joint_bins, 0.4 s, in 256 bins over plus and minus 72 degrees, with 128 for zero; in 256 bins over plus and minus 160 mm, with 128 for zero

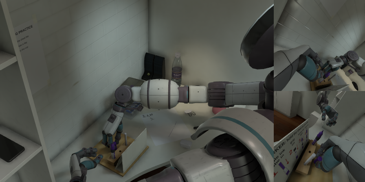R joints 64 14 -64 65 85 -68 -64, 708 90 50, -1 0 -100, -16 99 0, 12, tips 22 42 153, 34 75 154, 9 73 155. L joints 76 69 -109 103 70 25 76, 615 249 153, 16 -94 -31, -99 -17 -2, 15, tips 21 -40 153, 33 -75 155, 9 -76 155. Torso joints 551. Base. Camera -236 706 1177, 63 -51 -59, -65 -76 -3

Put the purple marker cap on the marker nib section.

129 129 128 130 128 127 130 0 128 128 128 128 128 128 128 128 128 128 128 128 128 128 128 128 33 128 128 128 128 128 128 128 128 128 128 128 128 128
